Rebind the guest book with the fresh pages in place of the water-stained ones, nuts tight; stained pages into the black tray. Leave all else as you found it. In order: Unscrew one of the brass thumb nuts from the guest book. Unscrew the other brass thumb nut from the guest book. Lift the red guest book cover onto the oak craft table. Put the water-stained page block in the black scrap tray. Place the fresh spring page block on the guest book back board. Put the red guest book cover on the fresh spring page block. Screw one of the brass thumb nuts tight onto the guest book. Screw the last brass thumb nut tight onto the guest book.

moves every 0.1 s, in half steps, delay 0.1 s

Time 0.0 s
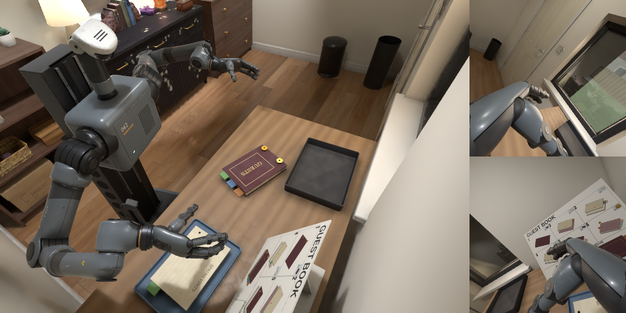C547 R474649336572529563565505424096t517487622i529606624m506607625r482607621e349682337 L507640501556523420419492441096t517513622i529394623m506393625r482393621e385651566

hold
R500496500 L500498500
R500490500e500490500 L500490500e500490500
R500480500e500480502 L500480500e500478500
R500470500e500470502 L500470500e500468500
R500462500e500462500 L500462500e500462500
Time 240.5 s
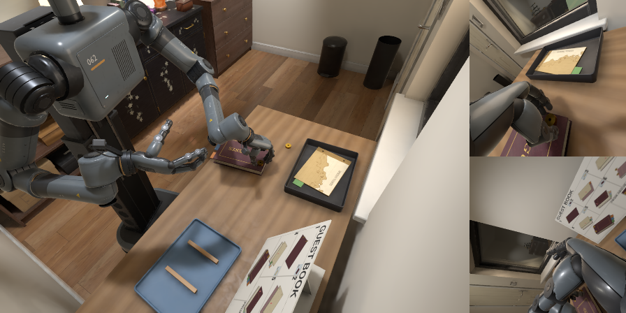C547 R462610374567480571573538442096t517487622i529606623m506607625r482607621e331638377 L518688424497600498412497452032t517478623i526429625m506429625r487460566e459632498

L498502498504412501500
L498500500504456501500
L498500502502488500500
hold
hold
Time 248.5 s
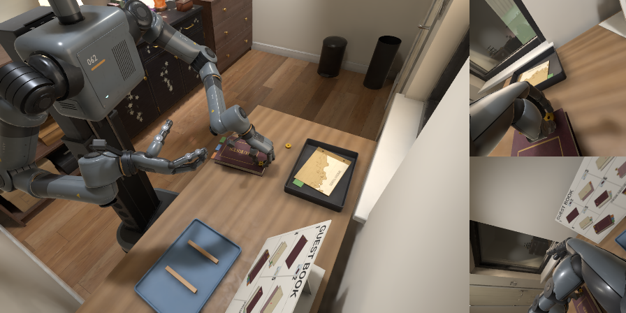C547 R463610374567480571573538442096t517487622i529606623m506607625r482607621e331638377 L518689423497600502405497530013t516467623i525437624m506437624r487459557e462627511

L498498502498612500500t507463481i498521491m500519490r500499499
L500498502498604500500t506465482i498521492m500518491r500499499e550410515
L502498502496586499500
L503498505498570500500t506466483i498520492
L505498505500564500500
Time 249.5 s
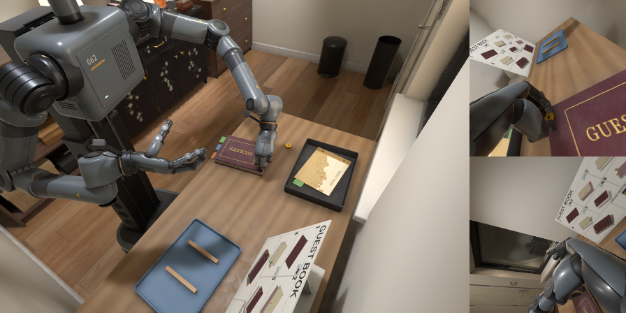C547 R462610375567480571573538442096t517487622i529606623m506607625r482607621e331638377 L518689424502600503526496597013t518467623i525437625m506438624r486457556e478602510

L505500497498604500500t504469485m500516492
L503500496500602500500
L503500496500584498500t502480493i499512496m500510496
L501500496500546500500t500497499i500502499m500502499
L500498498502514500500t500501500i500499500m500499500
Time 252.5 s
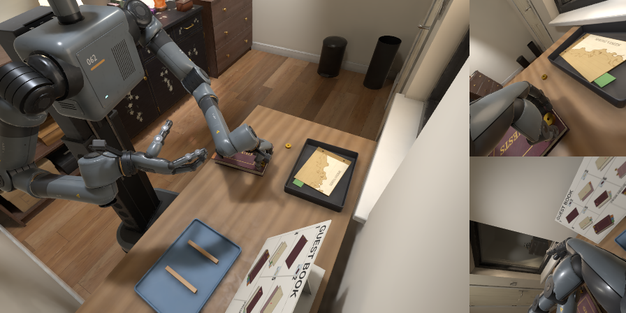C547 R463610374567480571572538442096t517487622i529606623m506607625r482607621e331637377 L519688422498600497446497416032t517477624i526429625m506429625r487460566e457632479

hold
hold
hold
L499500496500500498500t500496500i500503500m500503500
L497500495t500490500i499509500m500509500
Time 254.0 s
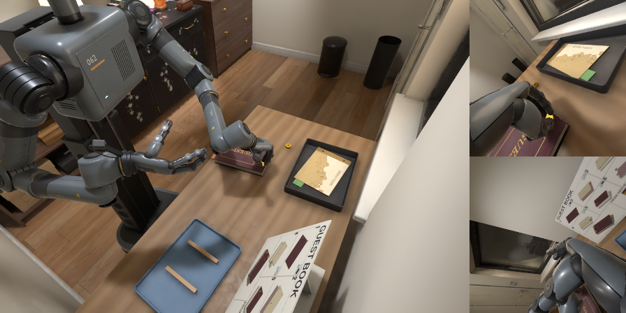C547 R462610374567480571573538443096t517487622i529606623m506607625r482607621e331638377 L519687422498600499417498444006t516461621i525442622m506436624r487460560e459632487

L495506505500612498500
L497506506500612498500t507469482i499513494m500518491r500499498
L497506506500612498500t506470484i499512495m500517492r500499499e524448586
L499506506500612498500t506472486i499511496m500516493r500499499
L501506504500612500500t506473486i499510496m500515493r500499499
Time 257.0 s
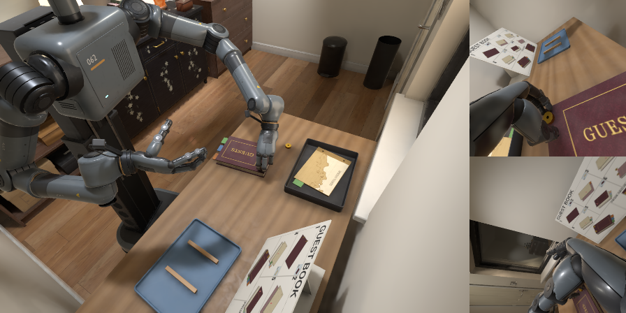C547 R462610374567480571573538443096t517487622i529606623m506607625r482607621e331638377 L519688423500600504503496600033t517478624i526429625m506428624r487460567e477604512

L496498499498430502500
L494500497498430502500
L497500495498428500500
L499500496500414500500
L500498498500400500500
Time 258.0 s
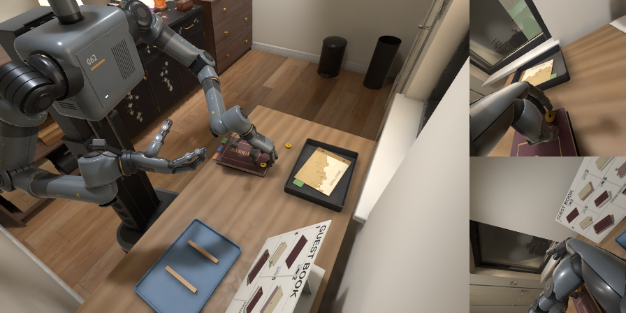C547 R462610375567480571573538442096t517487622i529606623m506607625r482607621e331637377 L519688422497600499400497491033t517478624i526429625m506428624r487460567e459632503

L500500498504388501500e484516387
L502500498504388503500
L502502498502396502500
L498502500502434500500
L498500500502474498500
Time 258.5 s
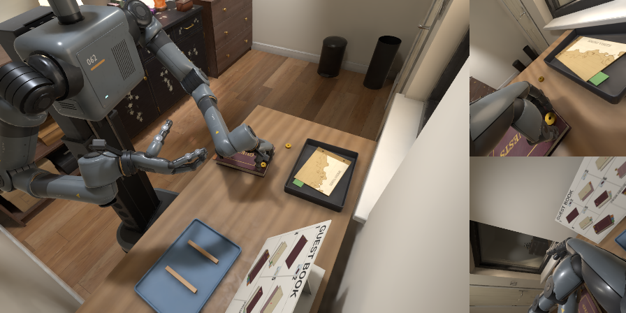C547 R463610374567480571572538442096t517487622i529606623m506607625r482607621e331637377 L519688422498600497443497418033t517478624i526429625m506428624r487460567e456633479

hold
hold
hold
hold
L501500496t500494500i499506500m500505500
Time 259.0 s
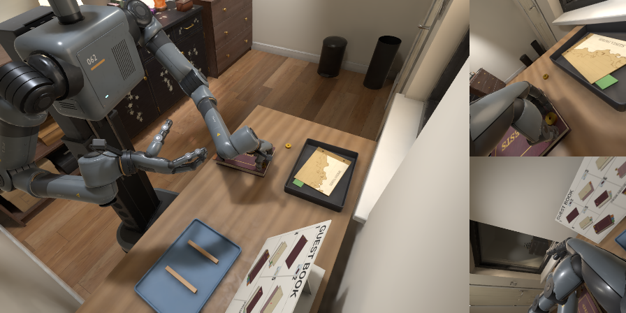C547 R462610375567480571573538442096t517487622i529606623m506607625r482607621e331637377 L519688422499600498447498415033t517478624i526429625m506428624r487460567e455632476

L501500494500500502500t500488500i499511500m500511500
Lm500511500
L500500498t501490497i500504498m500504498r500500499
Lt503477490i499511495m500507495r500500497
Lt505463481i499518492m500514491
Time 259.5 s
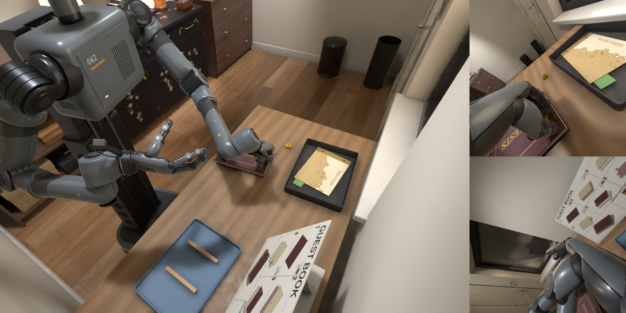C547 R463610375567480571573538442096t517487622i529606623m506607625r482607621e331637377 L519688421498600498447497415018t517470624i525435625m506436624r487460566e455632475

L500500500500502500500t505462480i498521492m500517492r500500497
L502500500500510500500t506462480i498523491m500519491r500500497
L502500500500546500500t507466483i498522492m500518492r500500497e509508550
L502500502500586498500i498523491m500520490r500500497
L497506504500606498500t507470483i498520492m500517492r500500497
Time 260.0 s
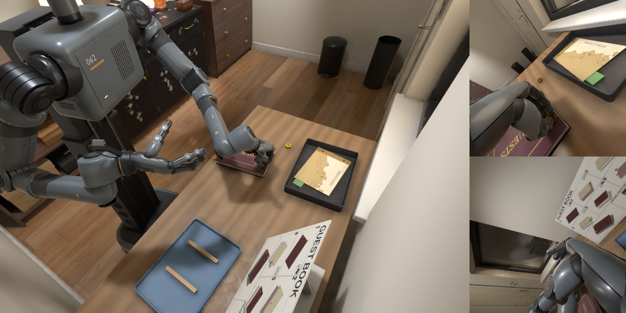C547 R462610374567480571573538442096t517487622i529606623m506607625r482607621e331638377 L519688421498600499422497437005t516460620i525438624m506439623r487460561e457633485

L497506504500612498500e516492615
L495506503500612498500r500499498
L495506503500612498500t506470483i499516494m500514492r500499498e522464602
L495506505500612500500t506472485i499513495m500513493
L495506505500612500500t505475488i499512496m500511494r500499499
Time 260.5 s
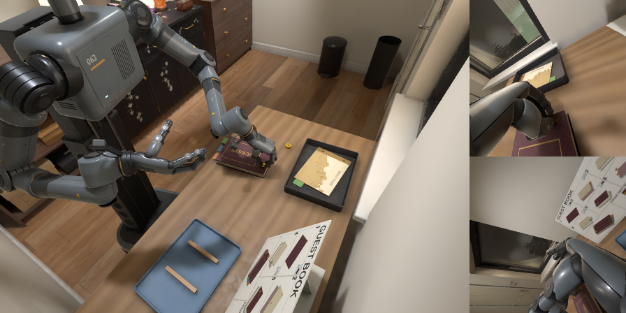C547 R462610374567480571573538442096t517487622i529606623m506607625r482607621e331638377 L520688421498600501406498534004t516461621i525441622m506439623r487459557e463626511

L495508507500610500500t505477489i499511496m500510494e539430552
L495508507500606500500t504480490i499509497m500509495r500498499e551414528
L497508508500592500500t504481491
L499510508500578500500m500509495
L501510508502570500500t504482492
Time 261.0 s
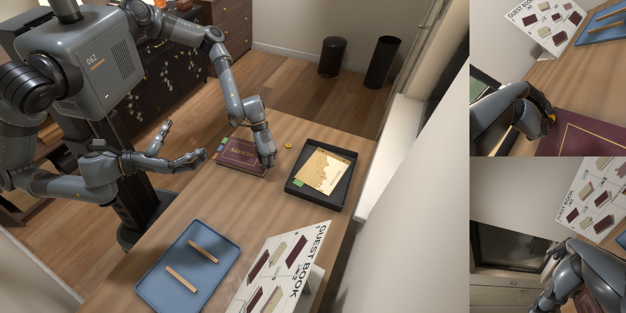C547 R462610374567480571573538442096t517487622i529606623m506607625r482607621e331637377 L519688421500600502462498592004t515460621i525440623m506438623r486457556e472610518

L503510508502568498500t505481491
L505510509502570498500t505480491i499510497m500510495
L505510507502572498500t505478489i499511496m500511494
L507510507502582498500t505477488i499512496
L509512507502596498500t505478489
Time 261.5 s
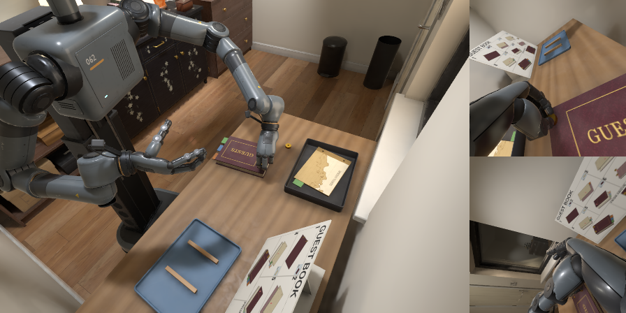C547 R462610374567480571573538442096t517487622i529606623m506607625r482607621e331637377 L519687421502600502526498596004t516460621i525440623m506439623r486457556e478603508

L505510505502580498500t504482492i499509497m500509495r500501501
L503510505502538500500t502496499i500501500m500501499r500501504
Lt501512502i501491502m500493501r500502506
L503508505t501517503i501489502m500490502r500503508
L501508504500472498500t501520503i501487502m500490502r500502507
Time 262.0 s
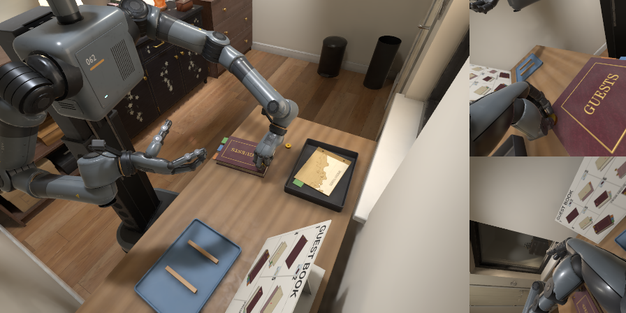C547 R462610374567480571573538442096t517487622i529606623m506607625r482607621e331637377 L520687422501600501565498576008t516462621i525439623m506436623r487459561e479605492

L502508502502426500500t501518502i501488502m500495501e500492585
L500502502502408500500t500505500i500496500
L494496501500416502500t500499500i500501500
L492498501498424502500
L496500499498428502500e489494547
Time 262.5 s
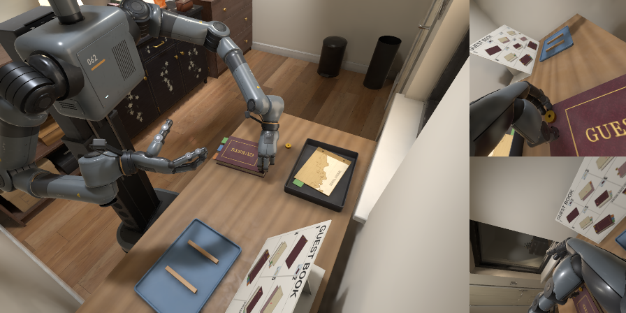C547 R462610375567480571573538443096t517487622i529606623m506607625r482607621e331638377 L520688423501600504500496600034t517479624i526428625m506429625r487460567e478601511

L496500497498432502500
L496500497498434502500
L496500497500428500500
L498500498500414500500
L501498496500400500500
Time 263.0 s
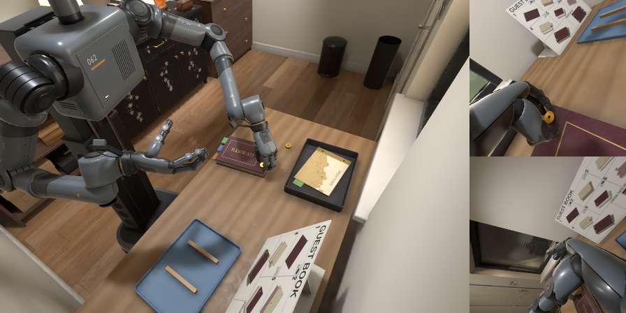C547 R463610375567480571573538442096t517487622i529606623m506607625r482607621e331638377 L519688422498600503438496578033t517478624i526429625m506429625r487460567e471612518

L505498497500392500500
L505500497502388500500e468566443
L504502499502388500500
L504500499502388500500
L502500498504388501500e481532394
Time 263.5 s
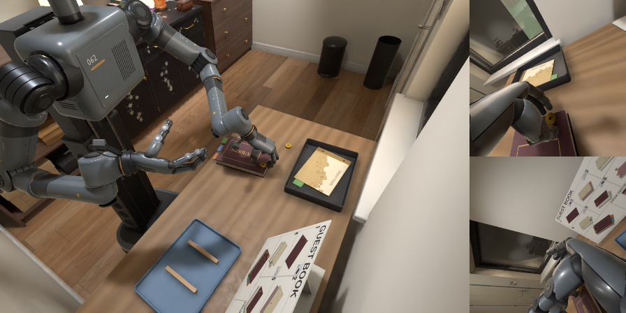C547 R462610374567480571573538442096t517487622i529606623m506607625r482607621e331638377 L520688422497600499400497499033t517478624i526429625m506429625r487460567e463627508

L502500498504388501500
L504500499504388501500
L500504500504398503500
L498502500504438501500
L498500502502478500500
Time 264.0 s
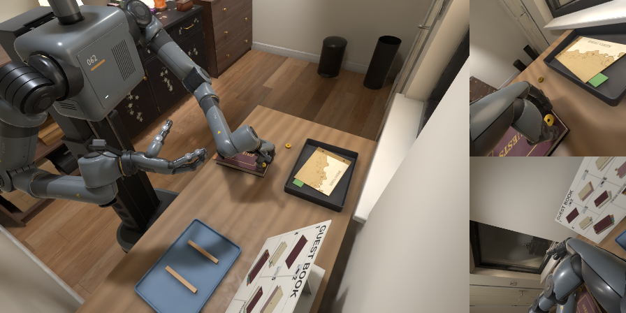C547 R463610374567480571572538442096t517487622i529606623m506607625r482607621e331638377 L520688421498600498443497418033t517478624i526429625m506429625r487460567e458631479

hold
hold
hold
L498502498t500499500i500501500m500501500
L497502495500498500500t500493500i499507500m500507500e504496499
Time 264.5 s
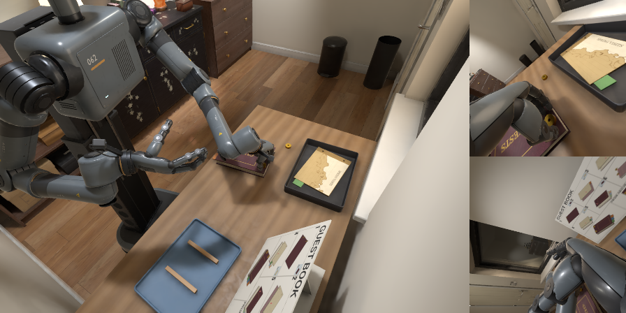C547 R462610375567480571573538442096t517487622i529606623m506607625r482607621e331638377 L520688422498600498446497416033t517478624i526429625m506429625r487460567e457631476

L495502493500498498500t500489500i499512500m500512500
L497500495t500489498i500506499m500506498r500500499
L496500497500500500500t500499500i500502500m500501500r500499500
Lt501489497i499508498m500507497r500500499
Lt503473490i499517495m500516494r500500498
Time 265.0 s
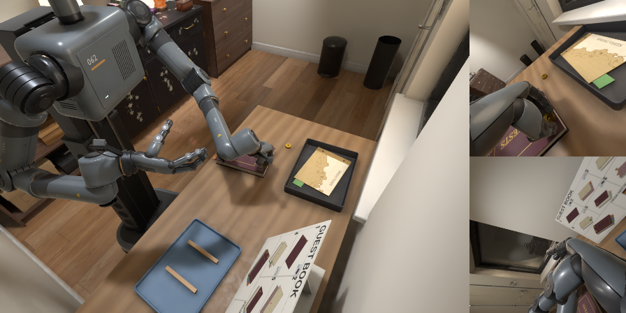C547 R463610375567480571573538442096t517487622i529606623m506607625r482607621e331638377 L519689421499600498447498415019t517471624i525435625m506434625r487460566e458630475

Lt505459479i498525490m500523489r500500497
L500500500500508500500t504464483i498520492m500519491r500500497
L500498502500546500500t503469486i499515494m500517492r500500497
L500498502498586498500t503472488i499512495m500516493r500500497
L497498506498606498500t503471487m500517492r500500497e518502616
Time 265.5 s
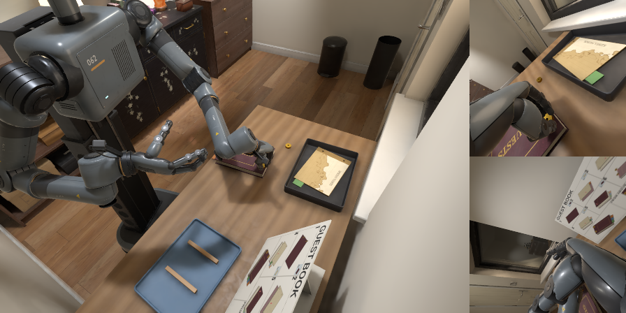C547 R463610374567480571573538443096t517487622i529606623m506607625r482607621e331638377 L519689420498600499429498429011t518468623i525442624m506437625r487460562e458631479

L497498506498612498500t503470487m500518492r500500497
L497498506498612498500t502469486i499512495
L497498504498612500500r500499498e522460600
L499498504498612500500t502471487r500499498
L501498504498612498500t502472488i499511496m500517492
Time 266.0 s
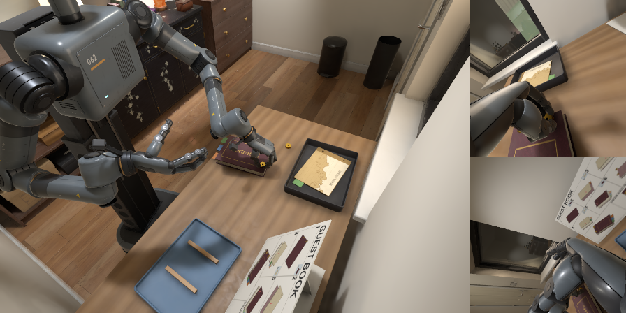C547 R462610374567480571573538442096t517487622i529606623m506607625r482607621e331637377 L519689421498600501403497523012t518467623i525442624m506436625r487459558e463627507

L501498504498610498500t502473488i499510496r500499499e539426548
L501500504498606500500t501474489
L506500503498590502500r500499499
L506498503498572500500
L508500503498562500500t501473488r500499499
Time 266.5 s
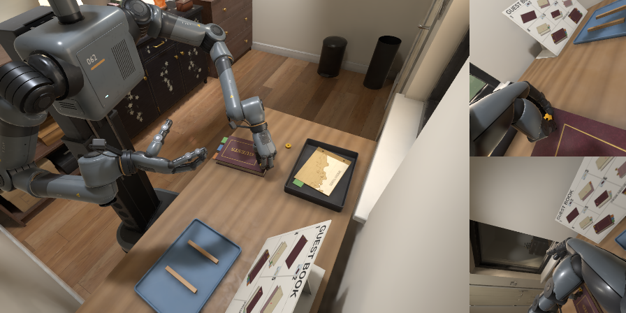C547 R462610375567480571573538442096t517487622i529606623m506607625r482607621e331637377 L519689422499600503460497592012t518468623i525442624m506437625r487458557e474608517

L510500503498560500500t502472488
L510500501500562498500
L506498499500566498500t502471487i499511496m500518492e501524462
L506498499500568500500
L506500499500582500500
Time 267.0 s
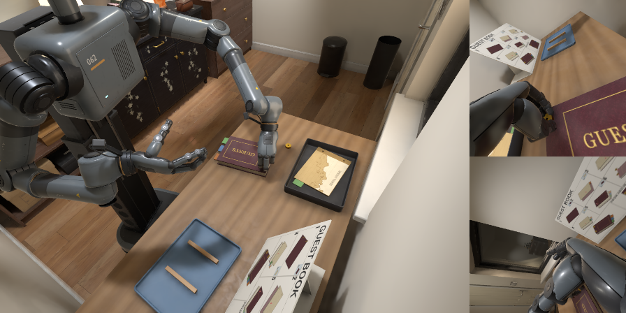C547 R462610375567480571573538442096t517487622i529606623m506607625r482607621e331638377 L520689422501600503517497598012t518467623i525442624m506436625r486457556e479601509

L507500497498596500500t501476490i499509496m500515493
L501500496498568502500t500491497i500504499m500506498
L499498496500528502500t500501500i500499500m500500499
Lt500501500m500499500
L500496500500494500500t500501500i500498500m500498500
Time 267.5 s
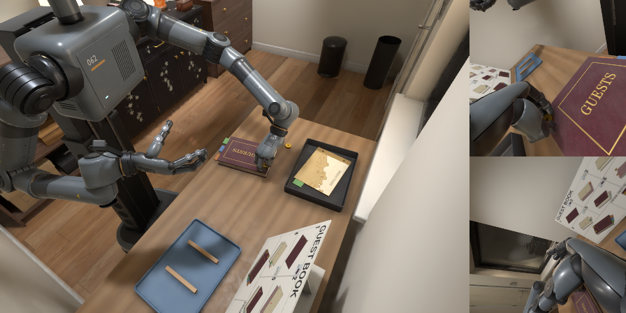C547 R463610374567480571573538442096t517487622i529606623m506607625r482607621e331638377 L521689422501600501565498576015t518469623i525440624m506435625r486457556e479606492

L500496500502456500500t500501500i500498500m500498500
L500496500502418500500t500504500i501494500m500495500r500500501
L498498502500410502500t500508500i501490500m500494500r500501505e497480592
L495498503498422502500t499507500i501489500r500503506
L498500502500430500500i501494501r500503507
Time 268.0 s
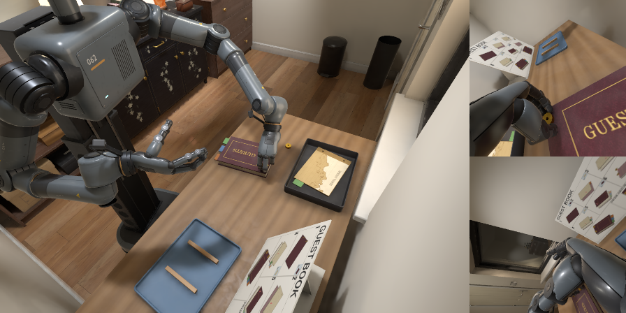C547 R462610375567480571573538442096t517487622i529606623m506607625r482607621e331638377 L521688422500600503517497599028t517475623i525432624m506429625r487458559e478604506

L496500497500434502500r500501506e488502543
L495500495498434502500i500501500
L496500497498434502500t500500501i500501500m500501500e469548534
L498498498500428500500r500500501
L500500500500412500500
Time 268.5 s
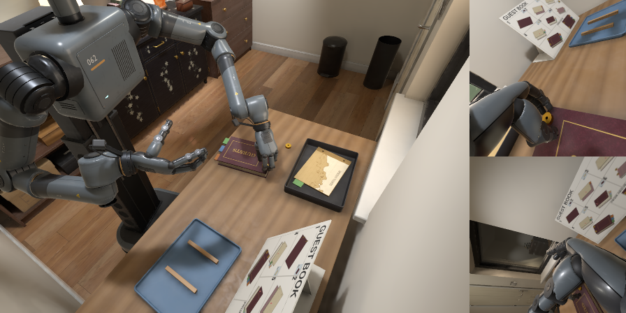C547 R462610374567480571573538442096t517487622i529606623m506607625r482607621e331638377 L520688422498600502456497590033t517478623i526429625m506428625r487459566e475606517

L502500498500398500500m500502499r500500501
L504500501502392500500e457576461
L504500499502390500500
L504502499504388501500m500502499e475552420
L502502498504388501500m500501500
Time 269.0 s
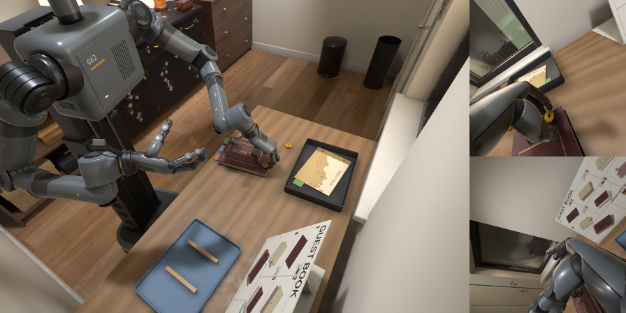C547 R462610375567480571573538442096t517487622i529606623m506607625r482607621e331637377 L520688421497600499402497517032t517478624i526429625m506429624r487459567e463626511

L502502498504388501500
L502502500504388501500m500499501e482514384
L502502500504388503500e493492382
L500502500504402503500
L498502500504442501500
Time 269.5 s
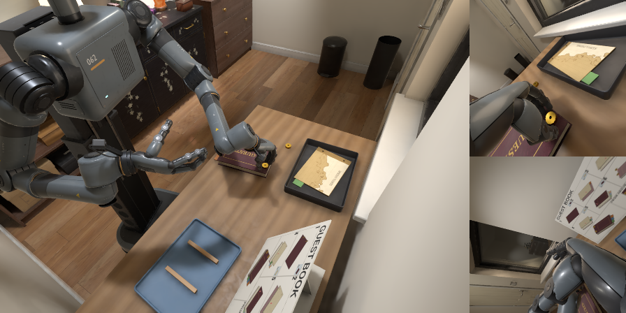C547 R462610374567480571573538442096t517487622i529606623m506607625r482607621e331637377 L521688421498600497434497425032t517478624i526429625m506429625r487459567e459631484

hold
hold
hold
hold
L503502496500500502500t500498500i500502500m500502500
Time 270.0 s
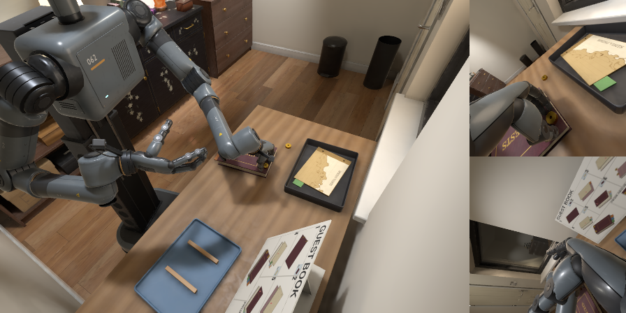C547 R462610375567480571573538442096t517487622i529606623m506607625r482607621e331637377 L521688421499600498447498415032t517478624i526429625m506429625r487459567e458630476

L503504492t500492500i499507500m500508500
Lt500491500i499509500m500509500
L500500498t501488497i500506499m500506498r500500499
Lt503475491i499512496m500512494r500500497
Lt505463481i499518492m500518490
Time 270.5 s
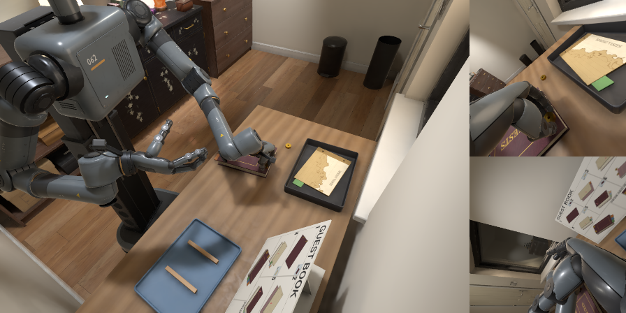C547 R463610375567480571573538442096t517487622i529606623m506607625r482607621e331638377 L521689420498600498447497415018t517469623i525435625m506435625r487459566e458629474

Lt505462480i498520492m500520490r500500497
L500498500500508500500t505462480i498521492m500521490r500500497
L500498502500546500500r500500497e510508554
L498498502498586498500r500500497
L497498504498606498500r500500497
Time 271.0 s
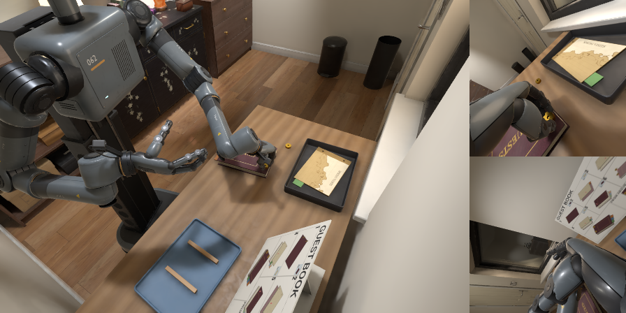C547 R462610374567480571573538443096t517487622i529606623m506607625r482607621e331638377 L521689420498600499429498429014t517467623i525436624m506436624r487459561e459630478

L495498505498612500500e519488618
L495498505498612500500r500499497
L495498503498612498500
L495496503498612498500e524452586
L497496504498612500500r500499499
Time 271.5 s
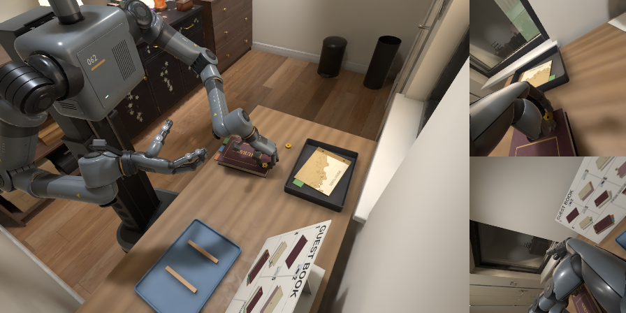C547 R463610374567480571573538443096t517487622i529606623m506607625r482607621e331638377 L521689421498600502403497523014t517466622i525436624m506435624r487458557e463627507

L497498504498610500500
L499498504496606499500
L499498504498590500500e548412501
L501498504498572500500
L503500505498564500500
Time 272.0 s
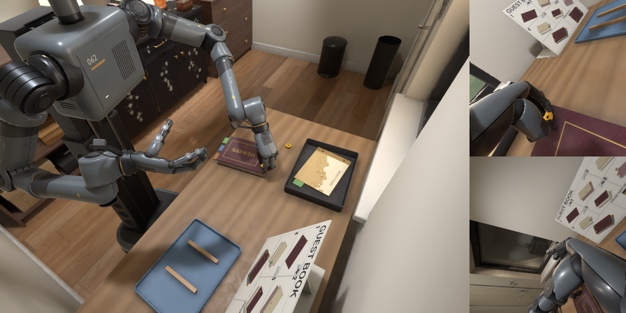C547 R463610375567480571573538442096t517487622i529606623m506607625r482607621e331638377 L520689421500600504460497592014t517466622i525436624m506435624r486458557e474608516

L503500505500564500500
L503498505500564498500
L504498501500566498500e499528464
L504498501500572500500
L504498501500588500500
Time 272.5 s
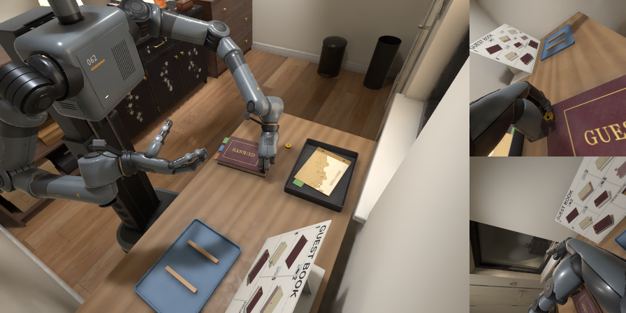C547 R462610374567480571573538442096t517487622i529606623m506607625r482607621e331638377 L521689422502600503519496598014t517466622i525436624m506435624r486458557e479602508

L504500499500594500500t503473488i499515495m500516494
L500498498498560500500t501492498i500505499m500505499
Lt500501500i500499500m500499500
Lt500501500i500499500
L500496502502490500500t500501499i500498499m500498499
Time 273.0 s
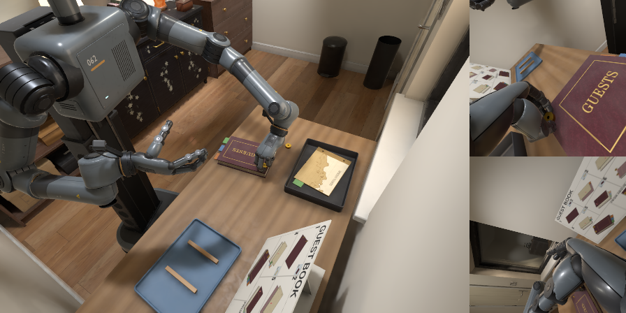C547 R463610374567480571573538443096t517487622i529606623m506607625r482607621e331638377 L521689422503600501564497576018t517469623i525435625m506434625r486458557e478606492

L500496502502450502500t500501500i500498500m500498500
L500496502502414502500t500508500i501494500m500494500r500501502e498486597
L495496503500410502500t500509501i501492501r500501505
L496498501498422502500t500507501i501493500r500501505
L496500499498430502500i500498500m500501500r500501506
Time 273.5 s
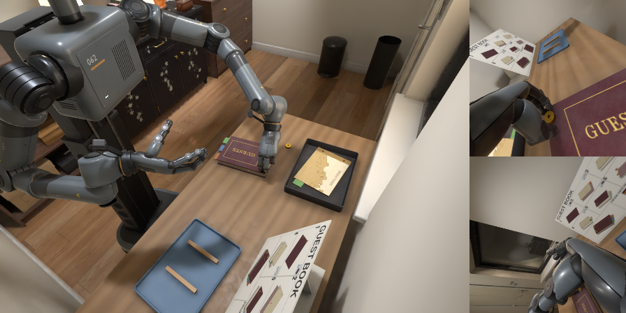C547 R462610375567480571573538442096t517487622i529606623m506607625r482607621e331638377 L521688423501600504514496599032t517476623i526427625m506428625r487459560e478603506

L496500497500432502500i500502500r500501505e488500541
L495500495500434502500i500503500r500501504
L494500497498434500500
L498498498500424500500i500501500r500500501
L500498498500408500500r500500501
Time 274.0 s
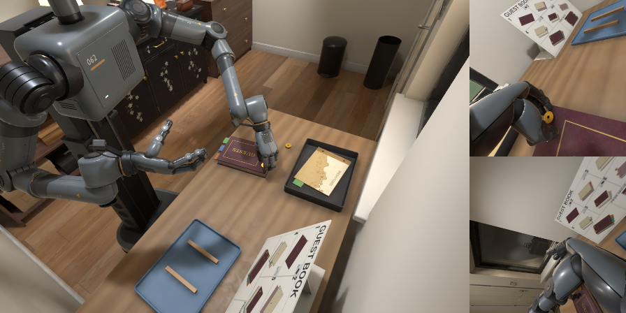C547 R462610374567480571573538442096t517487622i529606623m506607625r482607621e331637377 L520688422498600503453496588032t516478624i526428625m506429625r487460566e475606517

L503500496500394500500
L505500497500390498500
L505500497502388498500e471560435
L504500499502388500500
L504500499504388501500
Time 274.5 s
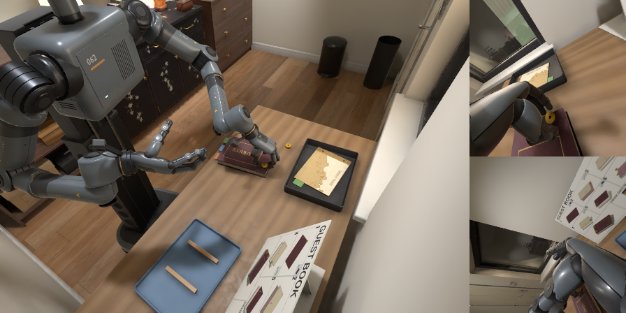C547 R462610374567480571573538442096t517487622i529606623m506607625r482607621e331637377 L521688421497600500401497511032t516478624i526429625m506429625r487460567e464625510

L502502500504388503500e484526391
L502500498504388503500
L502502498504388501500
L498502498504414501500
L496502499502456500500
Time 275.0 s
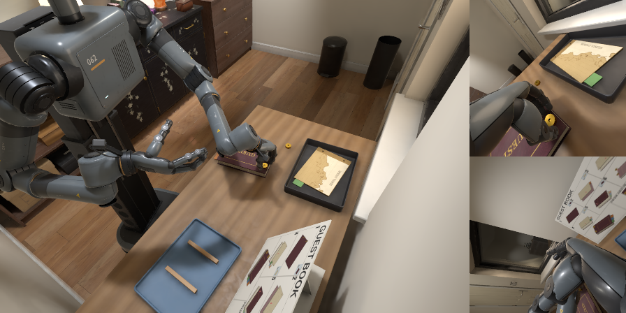C547 R462610374567480571573538442096t517487622i529606623m506607625r482607621e331638377 L521688421498600497438497422032t516478624i526429625m506429625r487460567e459631482

hold
L499500504
hold
hold
L499502496t500497500i500503500m500503500
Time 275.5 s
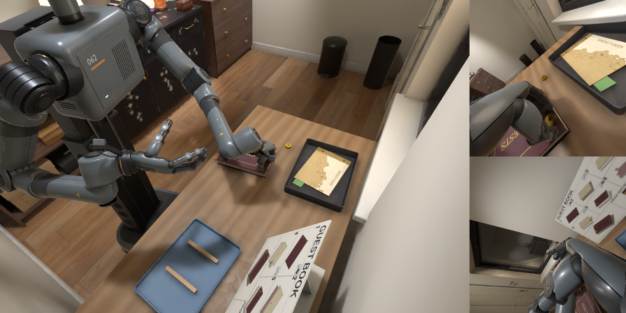C547 R462610375567480571573538442096t517487622i529606623m506607625r482607621e331638377 L521689421499600498447497415032t516478624i526429625m506429625r487460567e458630475

L497502493502502500500t500491500i499508500m500509500
L497502493t500488500i499512500m500512500
Lt501496499i500502499m500502499
Lt502485495i500506498m500507496r500500498
Lt504470486i499513494m500514492r500500497
